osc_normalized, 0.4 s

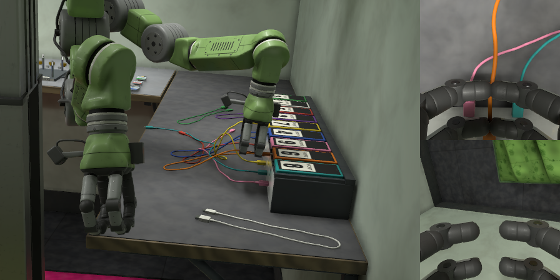R 163 -661 129, 8 -40 -91, 21 90 -38, 15, tips 18 -16 130, 18 16 130, -18 15 130, -18 -16 130. L 467 -172 87, -8 2 -100, 17 99 1, 0, tips 19 6 131, 18 -6 131, -18 -7 131, -18 8 130. Base. Camera 190 -1385 523, 14 94 -31, 99 -12 8

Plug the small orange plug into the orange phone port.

[-0.006, 0.001, 0.002, 0.000, 0.000, 0.000, 0.76, 0.000, 0.000, 0.000, 0.000, 0.000, 0.000, 0.000, 0.000, 0.000, 0.000, 0.000, 0.000, 0.069, -0.013, 0.003, 0.000, 0.000, 0.000, 1.00, 0.000, 0.000, 0.000, 0.000, 0.000, 0.000, 0.000, 0.000, 0.000, 0.000, 0.000, 0.000, -0.002, 0.001, 0.000]
